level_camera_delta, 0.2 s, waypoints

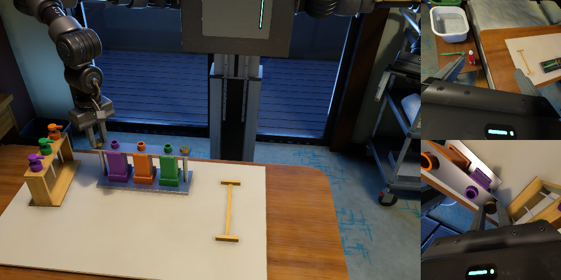R -321 663 852, 0 100 0, -68 0 -73, 24. L 467 473 759, -42 64 -64, -85 -3 53, 110. Base. Camera 820, 0 61 79, 100 -1 0

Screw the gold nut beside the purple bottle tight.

R500500501500604500492 L500500500 B500500500
